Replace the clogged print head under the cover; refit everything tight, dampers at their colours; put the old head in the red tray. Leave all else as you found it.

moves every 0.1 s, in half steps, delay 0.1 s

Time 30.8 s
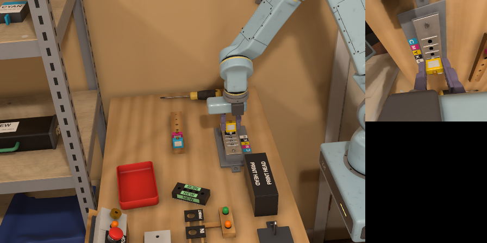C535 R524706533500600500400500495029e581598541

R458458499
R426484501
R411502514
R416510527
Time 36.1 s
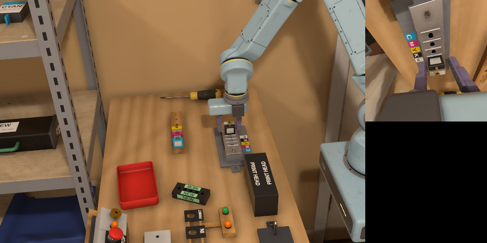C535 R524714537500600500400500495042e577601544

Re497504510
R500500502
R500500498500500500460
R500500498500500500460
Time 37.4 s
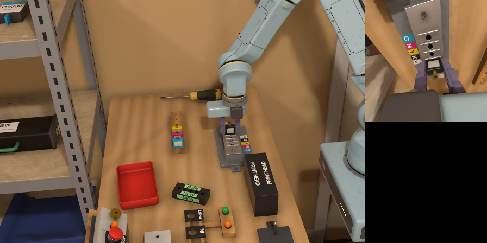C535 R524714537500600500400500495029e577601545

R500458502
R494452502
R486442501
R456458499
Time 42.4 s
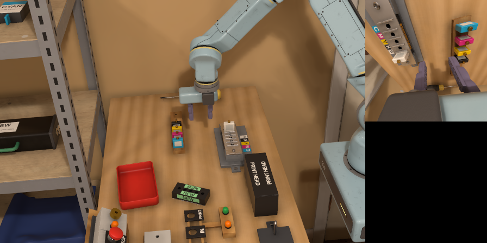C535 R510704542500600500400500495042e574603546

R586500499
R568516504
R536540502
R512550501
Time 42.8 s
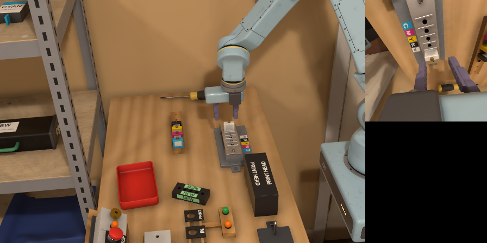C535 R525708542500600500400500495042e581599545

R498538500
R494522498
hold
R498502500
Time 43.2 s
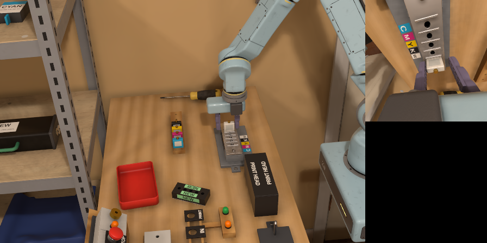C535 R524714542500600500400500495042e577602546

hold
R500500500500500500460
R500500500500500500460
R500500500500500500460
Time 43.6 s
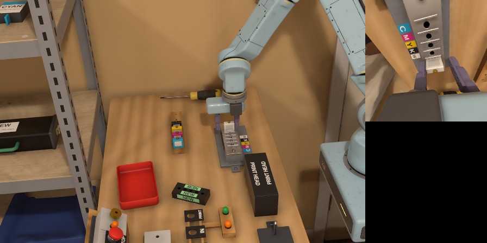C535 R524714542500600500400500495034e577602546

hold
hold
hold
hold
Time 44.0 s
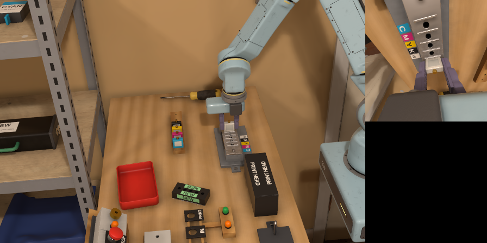C535 R524714542500600500400500495029e577602546

hold
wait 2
R502492500
R502482500
R502468500
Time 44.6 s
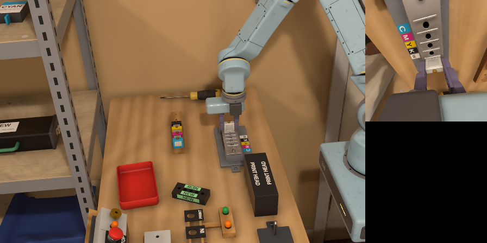C535 R524714542500600500400500495029e577601546

R500454500
R494452500
R484444501
R452458503
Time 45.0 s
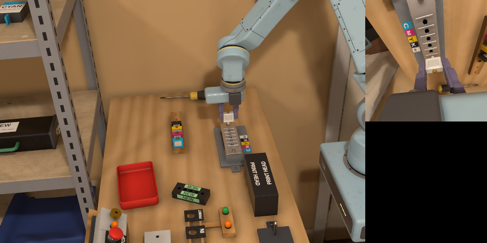C535 R522702542500600500400500495029e583598543

R414484507e451530525
R405506524e434544536
R416512541502500500500e438544536
R421514553
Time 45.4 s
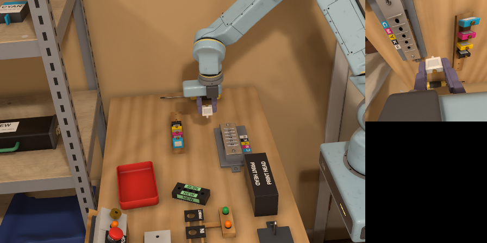C535 R504701546500600500400500495029e572605550

R421516557
R425522557
R431528552
R454540537
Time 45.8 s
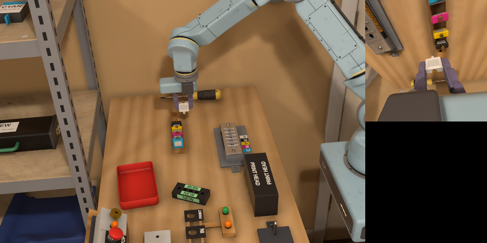C535 R486707560501600500400501495029e559617557

R479546515
R494540504
R500530500
R502516500
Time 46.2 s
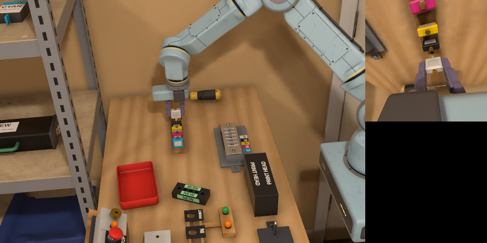C535 R485714561500600501400500495029e555622559

hold
R500500500
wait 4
R498504498
R498510498
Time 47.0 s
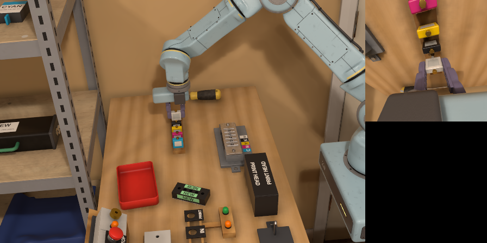C535 R485715561500600501400500495029e555623559

R498514498
R500516500
R502518500
R500518500
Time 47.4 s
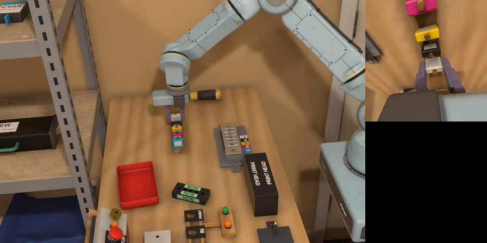C535 R485718561500600501400500495029e553624559

hold
R500502500
hold
hold
R500502500500500500513
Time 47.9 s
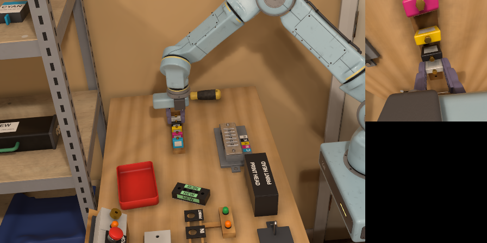C535 R485719560500600501400500495029e553625560

hold
R500502500
hold
R502500500
R506496502
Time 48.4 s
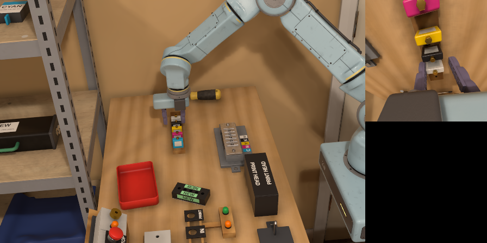C535 R485720560500600501400500495042e553624560

R506488502
R502478500
R500466500
R502456504
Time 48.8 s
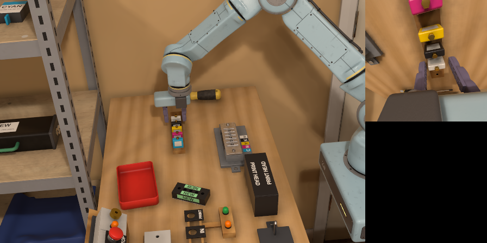C535 R486716561500600501400500495042e555622559

R509460515500522500500
R518472527500562500500
R526482538500592500506
R529488542500598500500
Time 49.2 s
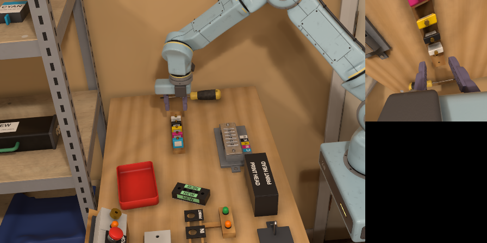C535 R489709565500600501403500525042e559617557

R531490544500598500500
R531492546500598500500
R531492544500598500500
R531492544500600500500
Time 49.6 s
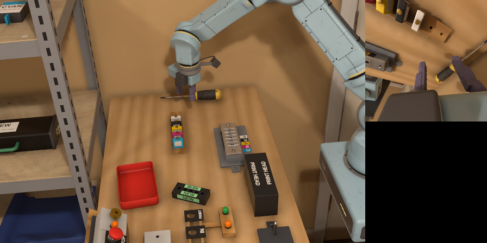C535 R495707575500600500446500584048e562614555

R531496544500588500500
R533500550502576500500e512496507
R538506556502552500500e515498517
R544514561500524500500
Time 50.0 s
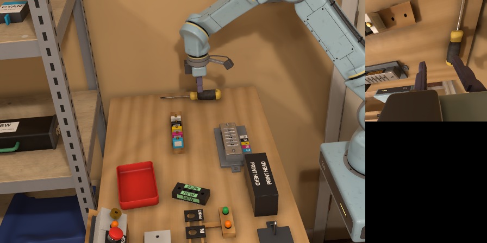C535 R502706585500600501506500600048e565612556

R537522550
R520526527
R504518506
R500508500
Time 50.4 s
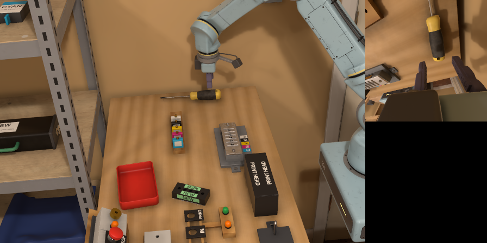C535 R508711593500600500511500599048e566614560

hold
hold
hold
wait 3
R500522506500498500500
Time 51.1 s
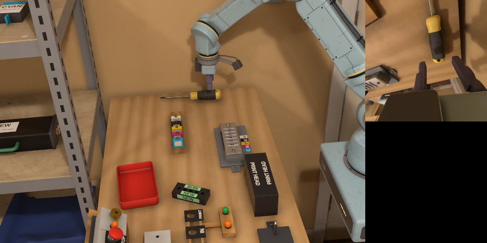C535 R508711593500600500511500599048e566614560

R503544510500496500500
R502556508
R500550504
R500540506
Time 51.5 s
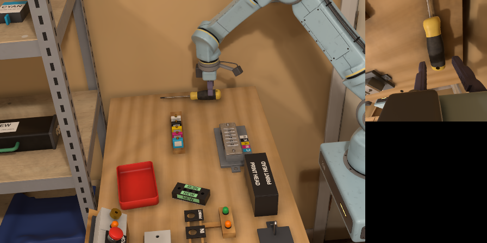C535 R509721595500600500509500600048e563619564

R501528510
R501512508
hold
R500500500
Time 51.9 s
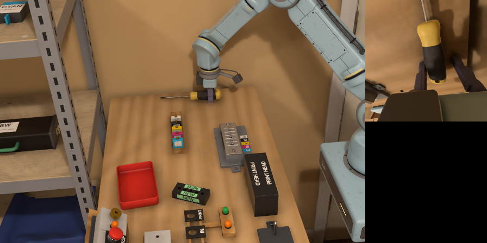C535 R509725596500600500509500600048e561621565

R500500500500500500481
hold
hold
hold
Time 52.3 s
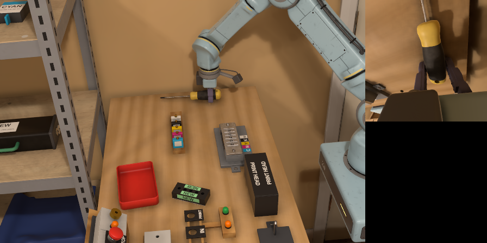C535 R509725596500600500509500600033e561621565

R500500500500500500492
hold
hold
R500500498500500500504
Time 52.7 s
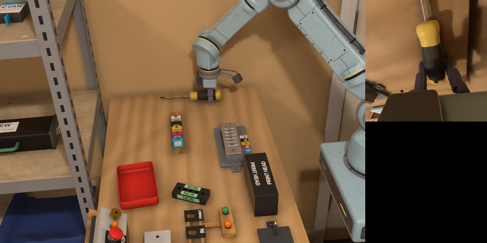C535 R509725596500600500509500600033e561621565

hold
R500500500
hold
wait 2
R502474498499500492500
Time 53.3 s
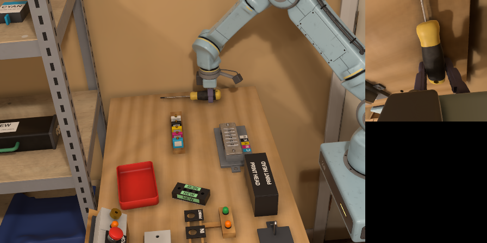C535 R509725596501600500509500600033e561621565

R506446494499498482500
R518428475498496470500
R533420458497492460500
R539422445497490454500
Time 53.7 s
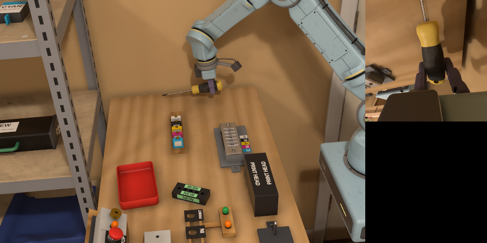C535 R513711591521598499506500600033e561616558

R538428439499490452500
R532438438499490450500
R526446436501488450500
R515464445501490454500
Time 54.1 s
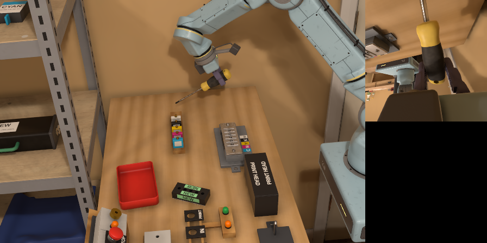C535 R520696576557582502497499600033e557615547

R501480456501492460500
R490496471500496472500
R485502479499498486500
R483498489500498500500
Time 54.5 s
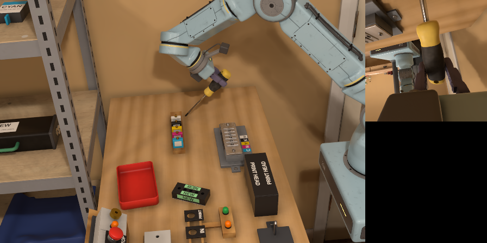C535 R518695570570571504494500600033e549620543

R482490497501498510500
R476482500499500520500
R468478498498500526500
R460476497496500532500
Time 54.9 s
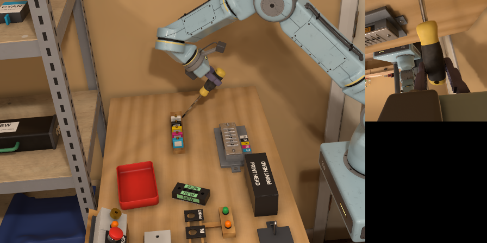C535 R512691570558581504494500600032e551618543

R456476497496500534500
R456476499498500534500
R454480497498500534500
R452482497498500534500
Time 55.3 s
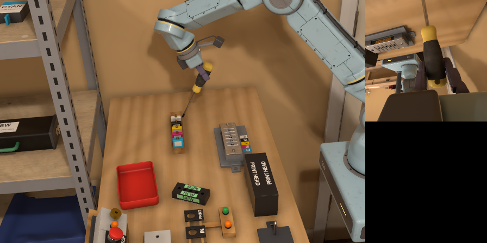C535 R503687569537593502494500600032e556614543

R450484497498502534500
R450488497498500534500
R454490497498500532500
R456494499500500528500
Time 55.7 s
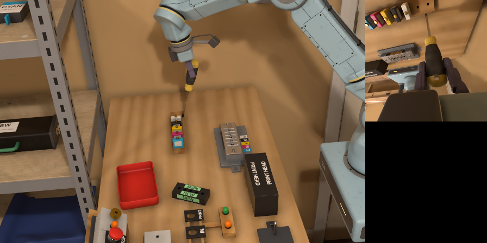C535 R494684569517598501494500600032e559612544

R460496499500500526500
R468498498500500524500
R474498498499500520490
R482498499499500514500
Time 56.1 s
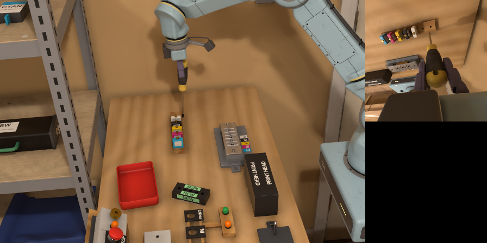C535 R486684568501600501494500600032e560611544

hold
hold
R500494498
R510470499
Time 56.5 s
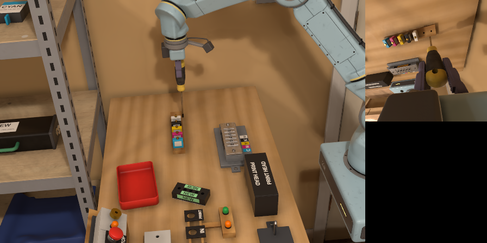C535 R486683568500600500494500600031e560611544

R522448501500508502500
R524458500500546500500
R516480499498584500500e505490486
R510492499498602500500e501494484
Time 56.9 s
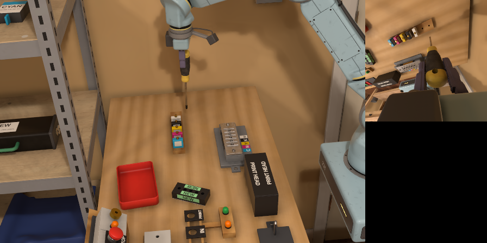C535 R490676568499600500527500596031e565607541

R512490501500606500500e499494480
R512492497500606500500e499494478
R512492497500608500500e499496478
R514492499500606500500e499496478
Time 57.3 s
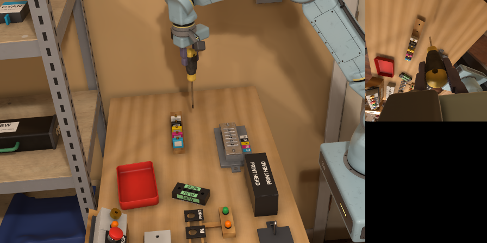C535 R492674568499600500588501547031e565605536

R514492499498606502500e499494478
R512492499500608502500e499494478
R512494499500608500500
R512496499500608500500
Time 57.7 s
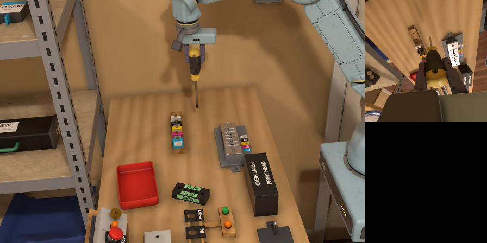C535 R495672568499600500592501460031e566604531

R514496499500606500500
R514494499500610500500
R512494499500612500500
R512496499500602500500
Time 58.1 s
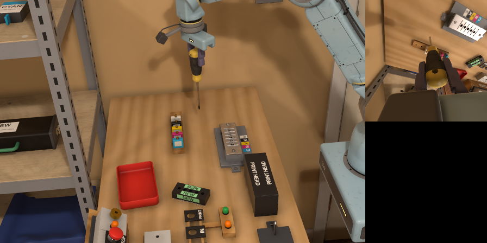C535 R498671567500600500534500406031e565604526

R510496499500582500500
R508496499500558502500
R504498500500528500500
R500500500500506500500
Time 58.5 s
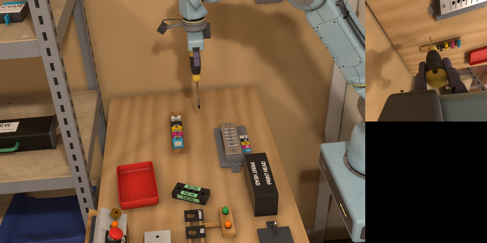C535 R499671567500600500500500400031e565604523

hold
hold
hold
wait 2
R519496487
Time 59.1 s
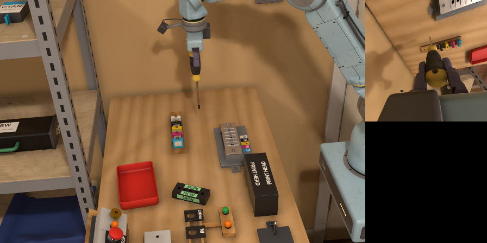C535 R499671567500600500500500400031e565604523

R538494472
R556490460
R561492456
R561492456
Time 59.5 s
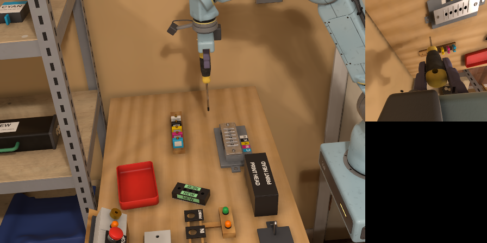C535 R511670559500600500500500400031e577597519

R554492461
R540494471
R527496482
R511498491
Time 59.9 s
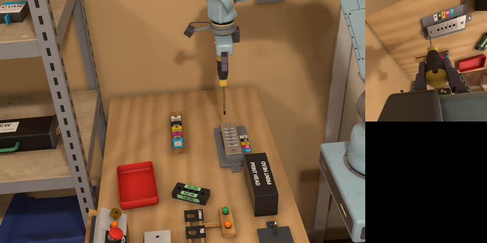C535 R519669553500600500500500400031e587593517

hold
hold
hold
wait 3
R502518496
